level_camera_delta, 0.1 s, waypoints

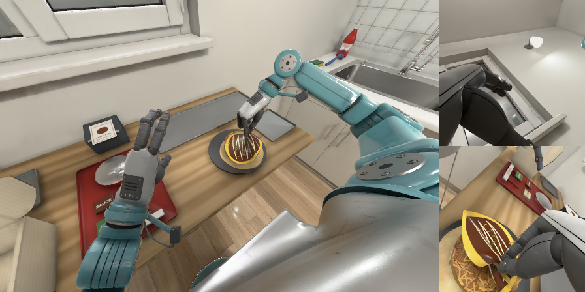R 97 351 375, 0 100 -1, -91 0 -41, 0, tips 15 38 126, 17 51 126, 7 45 63. L -120 235 225, 10 20 97, -14 97 -18, 96, tips 15 12 123, 21 -106 124, 4 -106 125. Base. Head -34 49. Camera 444, 0 75 66, 100 0 0

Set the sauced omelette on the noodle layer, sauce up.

R514514506500502500501t501516495i502487496m500500500 L499500500499500500500 B500500500 E502501
